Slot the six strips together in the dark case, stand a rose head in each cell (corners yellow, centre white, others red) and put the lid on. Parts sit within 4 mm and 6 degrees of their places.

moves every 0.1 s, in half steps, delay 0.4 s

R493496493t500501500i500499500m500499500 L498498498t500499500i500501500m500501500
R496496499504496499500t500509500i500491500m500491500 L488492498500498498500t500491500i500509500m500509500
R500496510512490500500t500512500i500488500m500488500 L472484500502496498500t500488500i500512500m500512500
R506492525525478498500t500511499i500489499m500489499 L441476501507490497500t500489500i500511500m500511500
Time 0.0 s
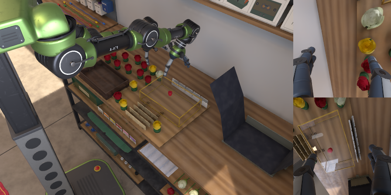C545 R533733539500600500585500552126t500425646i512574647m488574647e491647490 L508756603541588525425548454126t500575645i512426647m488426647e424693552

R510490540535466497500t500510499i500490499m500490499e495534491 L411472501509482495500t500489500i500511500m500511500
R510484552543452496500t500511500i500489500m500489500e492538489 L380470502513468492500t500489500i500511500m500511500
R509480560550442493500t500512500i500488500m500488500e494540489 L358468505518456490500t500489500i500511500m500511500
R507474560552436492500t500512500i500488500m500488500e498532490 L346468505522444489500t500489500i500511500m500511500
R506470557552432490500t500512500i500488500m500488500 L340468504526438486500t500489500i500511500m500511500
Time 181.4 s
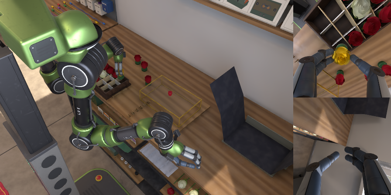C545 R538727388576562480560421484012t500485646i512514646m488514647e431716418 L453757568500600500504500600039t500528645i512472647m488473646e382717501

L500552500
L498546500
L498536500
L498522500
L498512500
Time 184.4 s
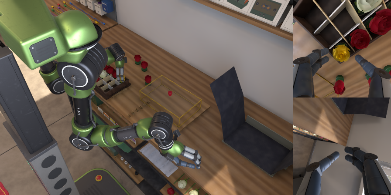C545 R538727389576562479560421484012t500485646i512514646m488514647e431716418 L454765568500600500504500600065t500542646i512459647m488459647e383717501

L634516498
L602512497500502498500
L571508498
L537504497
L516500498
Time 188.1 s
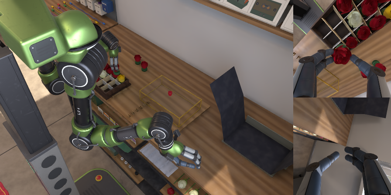C545 R538727389576562479560421484012t500485646i512514646m488514647e431716418 L444748569501600500505500600039t500528645i512471647m488473646e380717500

hold
L498504500
hold
hold
hold
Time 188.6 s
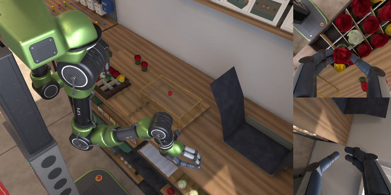C545 R538727389576562479560421484012t500485646i512514646m488514647e431716418 L433757569500600500505500600039t500528645i512471647m488473646e371717493

L498516498
L496534497
L496550497
L496552499
L496546499
L498536500
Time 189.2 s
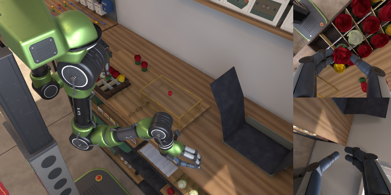C545 R538727389576562479560421484012t500485646i512514646m488514647e431716418 L433758569500600500505500600039t500528645i512471647m488473646e371717492

L498522498
L498514498
hold
hold
hold
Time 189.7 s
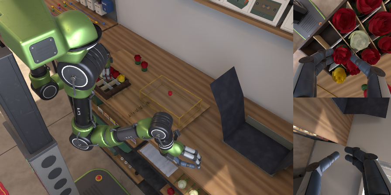C545 R538727389576562479560421484012t500485646i512514646m488514647e431716418 L433768569500600500505500600039t500528645i512471647m488473646e370717491

Lt500496499i500504499m500503499
Lt500499500i500500501m500500501
Lt500501500i500498500m500498500
Lt500503500i500497500m500497500
Lt500504500i500496500m500496500
Lt500509500i500493500m500492500
Lt500511500i500491500m500490500
Lm500491500
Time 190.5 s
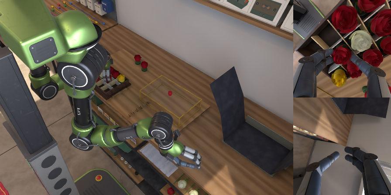C545 R538727389576562479560421484012t500485646i512514646m488514647e431716418 L433769569500600500505500600041t500529645i512470647m488472646e370717491

hold
Li500498500
L498496500
L498492500
L500478500
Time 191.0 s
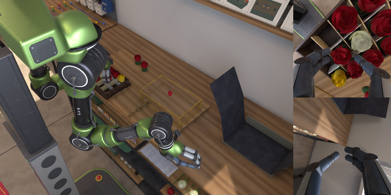C545 R538727389576562479560421484012t500485646i512514646m488514647e431716418 L433770569500600500505500600062t500540645i512461647m488462646e370717491

L504458503
L519442511
L541438526
L572450547
L601472566
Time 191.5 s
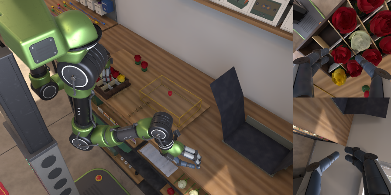C545 R538727389576562479560421484012t500485646i512514646m488514647e431716418 L433768569500600500505500600065t500542645i512460647m488459646e370717491

L624494579498502500500
L635508585
L639514587
L639516587
L631516582502502498500
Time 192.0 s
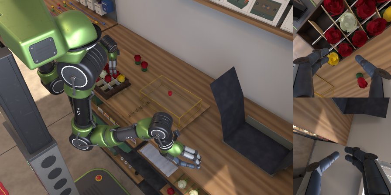C545 R538727388576562480560421484012t500485646i512514646m488514647e431716418 L446758577500600500505500600065t500542645i512460647m488459646e380717500

L620514577
L598512563
L572508545
L545506527
L520502513
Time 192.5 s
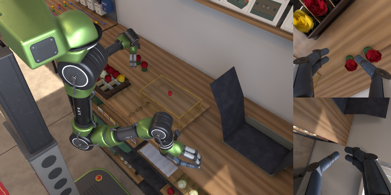C545 R538727389576562480560421484012t500485646i512514646m488514647e431716418 L475762595499600499506501600065t500542645i512460647m488459646e405708521

hold
hold
hold
hold
L502518500t500496500i500504500m500504500
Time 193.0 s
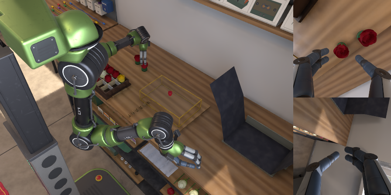C545 R538727389576562480560421484012t500485646i512514646m488514647e431716418 L488763603499600500506500600065t500542645i512460647m488459646e420696532

L504534499t500488500i500512500m500512500
L502546498t500488500i500512500m500512500
L500544498t500489500i500511500m500511500
L498532500t500497500i500503500m500502500
L498516500t500494499i500505499m500505500
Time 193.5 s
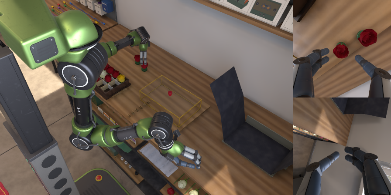C545 R538727389576562479560421484012t500485646i512514646m488514647e431716418 L488765604500600500506500600062t500540645i512461647m488461646e420696532

Lt500492498i500507498m500505499
hold
Lt500492498i500509498m500505499
hold
hold
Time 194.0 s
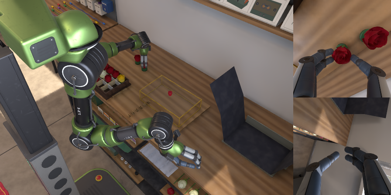C545 R538727388576562480560421484012t500485646i512514646m488514647e431716418 L489772604500600500506500600040t500529645i512471647m488473646e422694534

L496498497m500505499
L496482497
L494460497
L482432487
L460416472
L426418451
L397432430
L377450417
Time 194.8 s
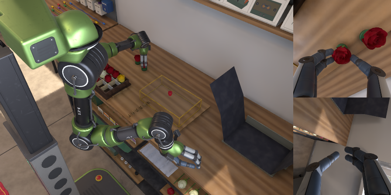C545 R538727389576562479560421484012t500485646i512514646m488514647e431716418 L488770603500600500506500600038t500528645i512471646m488474646e421695533

L368464409
L366472409
L366476409498498502500
L366476409
L366476409
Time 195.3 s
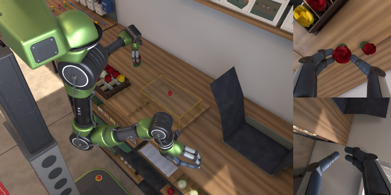C545 R538727388576562479560421484012t500485646i512514646m488514647e431716418 L474755593501600501506499600038t500528645i512471646m488474646e405708521

L368482409
L372492410
L388514423500498502500
L410536438
L443550461
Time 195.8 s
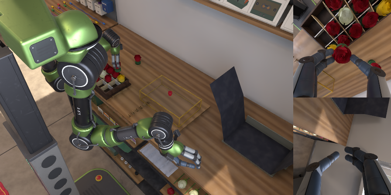C545 R538727389576562479560421484012t500485646i512514646m488514647e431716418 L446749575501600500505500600038t500528645i512471646m488474646e382717502

L469550479
L487534492
hold
hold
hold
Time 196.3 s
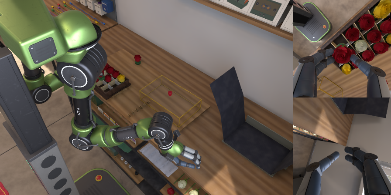C545 R538727388576562479560421484012t500485646i512514646m488514647e431716418 L424753560500600500505500600038t500528645i512471646m488474646e362716484

hold
L500516500
L504534501
L504550501
L502552500
L498546500500500498500
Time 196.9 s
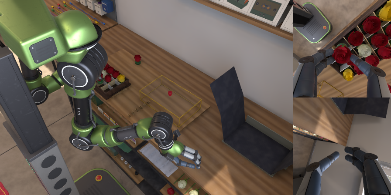C545 R538727389576562479560421484012t500485646i512514646m488514647e431716418 L422757559500600500504500600038t500528645i512471646m488474646e360716482

L498536498
L498524498
L498514500
L498506500
hold
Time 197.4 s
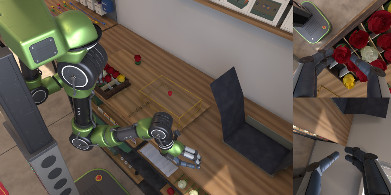C545 R538727389576562479560421484012t500485646i512514646m488514647e431716418 L423766559500600500504500600038t500528645i512471646m488474646e360716482

hold
Lt500496499i500504499m500502499
Lt500499500i500500501m500501500
Lt500502500i500499500m500498500
Lt500503500i500497500m500497500
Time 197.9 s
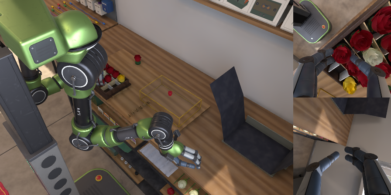C545 R538727388576562480560421484012t500485646i512514646m488514647e431716418 L423769559500600500504500600038t500528645i512471646m488474646e360716482

Lt500504500i500496500m500496500
Lt500508500i500492500m500491500
Lt500510501i500491500m500488501
Lt500509501
Lm500494500
Lt500502500i500498500
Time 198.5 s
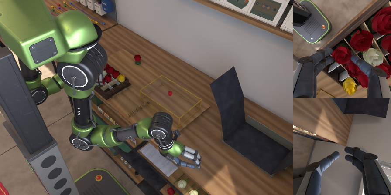C545 R538727389576562480560421484012t500485646i512514646m488514647e431716418 L423769559500600500504500600044t500531645i512468647m488472646e360716482

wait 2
L500496500
L500492500
L500480500
L500462502
L510448512
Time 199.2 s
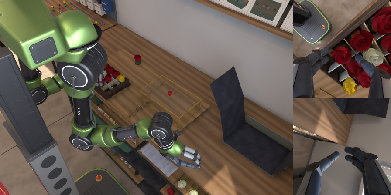C545 R538727389576562479560421484012t500485646i512514646m488514647e431716418 L423769559500600500504500600065t500542646i512459647m488459646e360716482

L524438530
L544446555500502500500
L565464580
L582484599500504502500
L593500611500506500500
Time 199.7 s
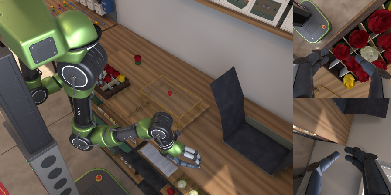C545 R538727388576562479560421484012t500485646i512514646m488514647e431716418 L424764560501600500504500600065t500542646i512459647m488459646e361716482

L596508615500508500500
L596512615
L596512615502506500500
L596512613502506498500
L596512613502508498500
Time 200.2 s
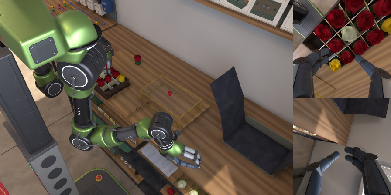C545 R538727389576562480560421484012t500485646i512514646m488514647e431716418 L438758576500600500507500600065t500542646i512459647m488459646e377717498

L596512613502508498500
L589512606
L579510595502504498500
L563508576
L546506555
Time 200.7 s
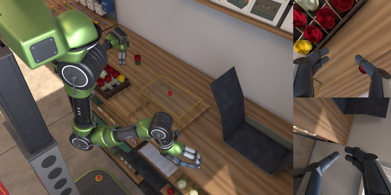C545 R538727389576562480560421484012t500485646i512514646m488514647e431716418 L458761601499600500511501599065t500542646i512459647m488459646e397711520

L527502534500502498500
L512500516
hold
hold
hold
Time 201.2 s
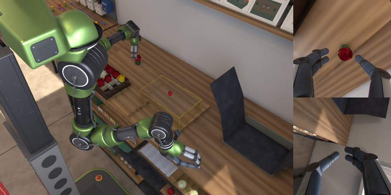C545 R538727389576562480560421484012t500485646i512514646m488514647e431716418 L475763620499600500514500599065t500542646i512459647m488459646e414696539

hold
L503518496t500492500i500508500m500508500
L505536497t500488500i500512500m500512500
L505548497t500488500i500512500m500512500
L500544498502500500500t500498500i500502500m500501500
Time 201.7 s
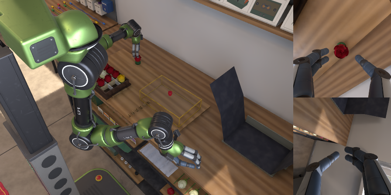C545 R538727389576562479560421484012t500485646i512514646m488514647e431716418 L477763622500600500515500599065t500542646i512459647m488459646e416693542

L498532498t500494498i500504499m500504499
L498518498t500499500i500501500m500501500
Lt500495499i500504499m500504499
Lt500493499i500506499m500505499
Lt500491498i500508499m500506499
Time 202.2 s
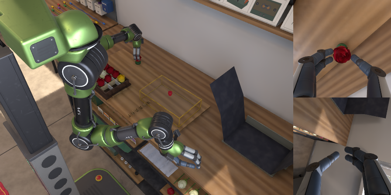C545 R538727389576562479560421484012t500485646i512514646m488514647e431716418 L477771622500600500515500599045t500531646i512470647m488469647e418690543

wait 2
L496496497
L493480493
L489462482
L476444458500498500500
L460436427
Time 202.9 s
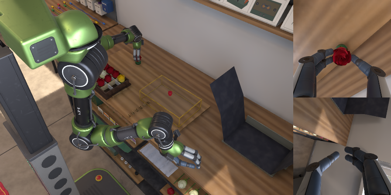C545 R538727389576562479560421484012t500485646i512514646m488514647e431716418 L478772622500600500515500599040t500528645i512471647m488472646e419690544

L445438397500496500500
L434444375500494500500
L426452361498492500500
L422456359498492502500
L422458359498492502500
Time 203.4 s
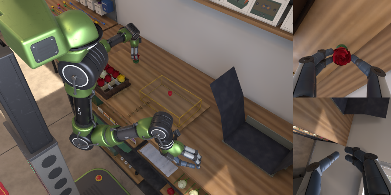C545 R538727389576562479560421484012t500485646i512514646m488514647e431716418 L473764614500600501514499599040t500528645i512471647m488472646e412698536

L422458359498492502500
L424462359498492502500
L425472363498492502500
L435496381
L446522403
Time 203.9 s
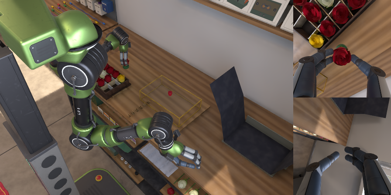C545 R538727388576562479560421484012t500485646i512514646m488514647e431716418 L458754586500600501509499600040t500528645i512471647m488472646e394713514

L465540436498498500500
L479546465
L490534484
hold
L498506498
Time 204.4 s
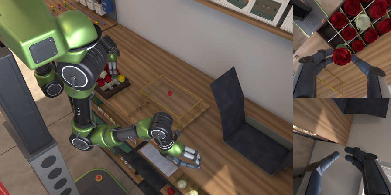C545 R538727388576562479560421484012t500485646i512514646m488514647e431716418 L444752561500600501505499600040t500528645i512471647m488472646e376717497

hold
hold
L498516500
L498534500
L496548499
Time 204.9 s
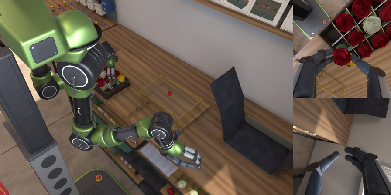C545 R538727389576562479560421484012t500485646i512514646m488514647e431716418 L443757558500600500504500600040t500528645i512471647m488472646e371717493

L498552500
L498544500
L498536498
L498522498
L498512498502500500500
L498506500
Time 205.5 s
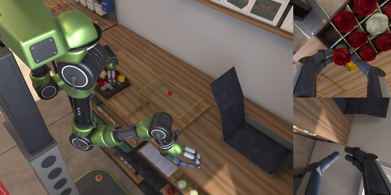C545 R538727389576562479560421484012t500485646i512514646m488514647e431716418 L442764558500600500504500600040t500528645i512471647m488472646e370717493

hold
hold
hold
L498498498t500494499i500506499m500504500
Lt500498500i500502500m500501500
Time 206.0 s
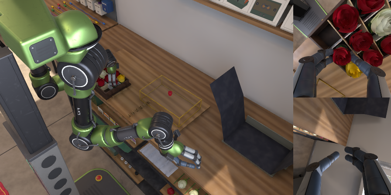C545 R538727389576562479560421484012t500485646i512514646m488514647e431716418 L442769558500600500504500600040t500528645i512471647m488472646e370717492

Lt500501500i500499500m500499500
Lt500502500i500498500m500498500
L498498500t500503500i500497500m500497500
Lt500504500i500496500m500496500
Lt500511500i500490500m500489500
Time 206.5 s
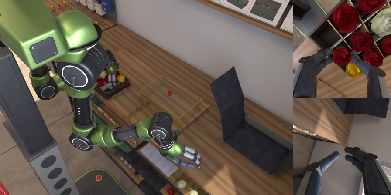C545 R538727389576562479560421484012t500485646i512514646m488514647e431716418 L442770558500600501504499600041t500529645i512471647m488471646e370717492

Lm500491500
Lm500493500
Lt500503500
hold
L498494498
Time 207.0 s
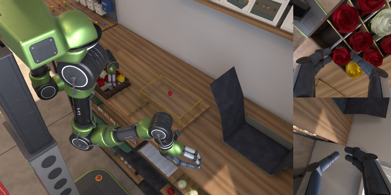C545 R538727389576562479560421484012t500485646i512514646m488514647e431716418 L442769558500600501504499600056t500537645i512463647m488464647e370717492

L498488498
L501472494
L508456487
L525444465
L545442440
L566458411
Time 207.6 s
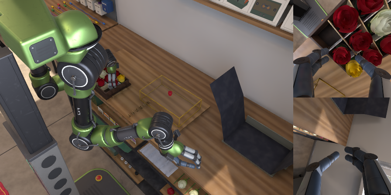C545 R538727389576562479560421484012t500485646i512514646m488514647e431716418 L442768558500600501504499600065t500542645i512459647m488459647e370717492

L583476391
L591494378
L596502375498502500500
L594506372
L594506372
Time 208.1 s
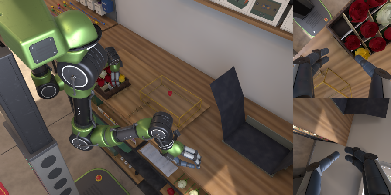C545 R538727389576562479560421484012t500485646i512514646m488514647e431716418 L451758548500600501504499600065t500542645i512459647m488459647e372717494

L596506373
L596506373498502500500
L596506373
L596506373
L594506372
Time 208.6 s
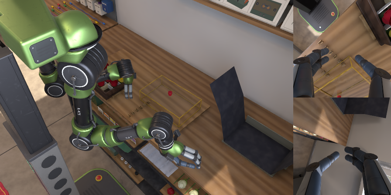C545 R538727389576562479560421484012t500485646i512514646m488514647e431716418 L471759521500600501505499600065t500542645i512459647m488459647e383717496

L591504376
L582506387
L571506403
L553510427
L536510451
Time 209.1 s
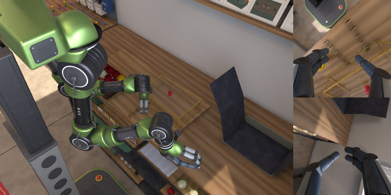C545 R538727388576562479560421484012t500485646i512514646m488514647e431716418 L491761494499600501506499600065t500542645i512459647m488459647e403713491

L518508474
hold
hold
hold
hold
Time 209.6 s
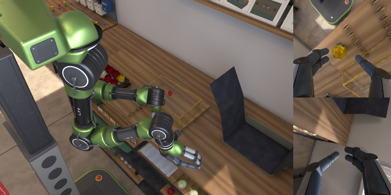C545 R538727388576562480560421484012t500485646i512514646m488514647e431716418 L504763477499600501506499600065t500542645i512459647m488459647e419705482

L500518500t500496500i500504500m500504500
L502534500500502500500t500488500i500512500m500512500
L500546500t500488500m500512500
L500544500t500489500i500511500m500511500
L498532500t500496499i500503499m500503499
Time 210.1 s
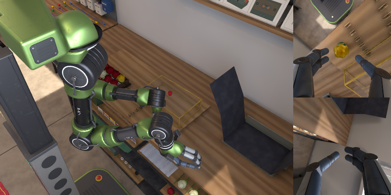C545 R538727388576562480560421484012t500485646i512514646m488514647e431716418 L505763476500600500506500600065t500542645i512459647m488459647e420704482

L498518500t500493499i500506499m500505499
Lt500491498i500507498m500506499
Lt500492498
Lt500492498i500508498m500506499
Li500507499
